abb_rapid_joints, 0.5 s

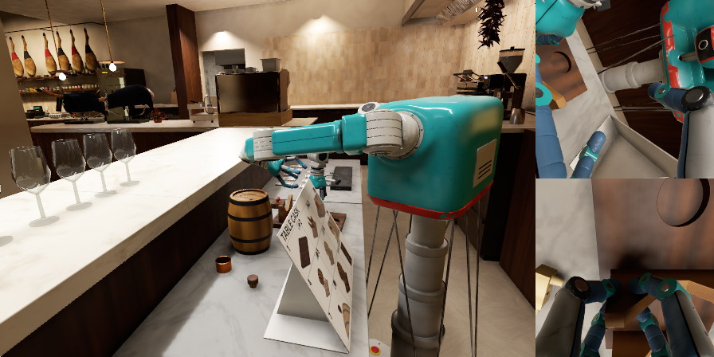R joints 90 15 -103 73 98 -59 2, 457 0 68, 1 3 -100, 32 95 3, 19, tips 0 -14 122, 14 0 122, 0 19 122, -18 0 122. L joints 76 37 -83 56 -29 103 -91, 425 140 226, -76 -51 -41, -9 -54 83, 64, tips 0 39 123, 96 0 109, 0 -39 123, -95 0 110. Torso joints 504. Base. Camera -328 997 555, 71 -65 -28, -68 -73 -4
T_ROB_R: MoveAbsJ [89.9,15.0,-103.1,73.0,97.9,-58.9,2.0], vmax, fine, tool0;
T_ROB_R: g_MoveTo 19.5;
T_ROB_R: Set_thumb [0.0,-14.1,121.9];
T_ROB_R: Set_index [14.5,0.0,122.4];
T_ROB_R: Set_middle [0.0,18.8,122.2];
T_ROB_R: Set_ring [-18.0,0.0,122.4];
T_ROB_L: MoveAbsJ [76.1,37.3,-82.8,55.8,-28.6,103.5,-90.7], vmax, fine, tool0;
T_ROB_L: g_MoveTo 63.9;
T_ROB_L: Set_thumb [0.0,38.6,122.7];
T_ROB_L: Set_index [96.3,0.0,108.6];
T_ROB_L: Set_middle [0.0,-38.8,122.7];
T_ROB_L: Set_ring [-95.2,0.0,109.6];
Set_torso [504.4];
Set_base [0.0,0.0,0.0];

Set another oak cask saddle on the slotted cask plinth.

T_ROB_R: MoveAbsJ [89.8,14.9,-103.1,72.9,98.0,-59.0,2.0], vmax, fine, tool0;
T_ROB_R: g_MoveTo 4.5;
T_ROB_R: Set_thumb [1.0,11.0,104.0];
T_ROB_R: Set_index [-21.5,3.0,91.9];
T_ROB_R: Set_middle [2.0,-18.2,93.2];
T_ROB_R: Set_ring [21.0,3.0,89.4];
T_ROB_L: g_MoveTo 126.1;
T_ROB_L: Set_thumb [0.0,70.2,124.1];
T_ROB_L: Set_index [73.9,0.0,123.3];
T_ROB_L: Set_middle [0.0,-71.5,123.8];
T_ROB_L: Set_ring [-73.7,0.0,123.1];
